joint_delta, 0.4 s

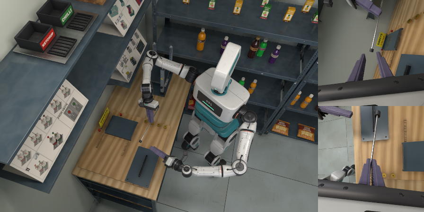R joints 118 61 -103 108 -68 77 29, 458 -216 229, 15 31 -94, 32 -91 -25, 5. L joints 75 33 -86 77 -12 35 -154, 580 -57 219, 17 -98 -11, -50 1 -87, 34. Torso joints 391. Base. Camera 995 471 1727, -37 -41 -83, -74 67 -1

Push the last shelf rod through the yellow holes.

R500505501504498497498495 L500499500502499497501500 B500500442
